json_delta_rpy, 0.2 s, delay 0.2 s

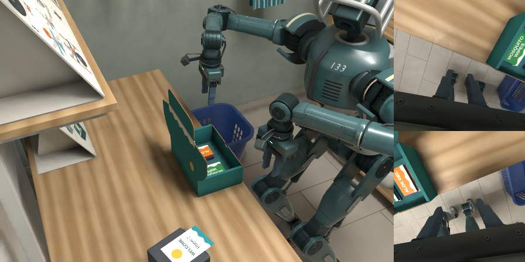R 428 -202 993, 8 2 -100, -18 -98 -3, 67. L 429 197 994, 8 0 -100, 15 -99 2, 28. Base. Camera 968 886 1840, -32 -70 -64, -90 43 -2

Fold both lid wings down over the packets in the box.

{"base": {"forward": 0.4, "left": -0.7, "turn_left": 0.0}}
